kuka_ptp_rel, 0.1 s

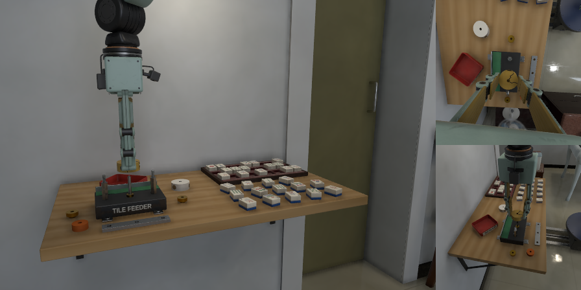R joints -42 58 82 0 39 -43, 706 611 137, 0 0 -100, -100 8 0, 55. Torso joints 241. Camera -105 684 312, 92 -36 -18, -36 -93 0

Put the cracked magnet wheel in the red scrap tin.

PTP_REL {A1 0.26, A2 0.11, A3 -1.31, A4 -0.57, A5 1.15, A6 8.23}
GRIP(47.1)
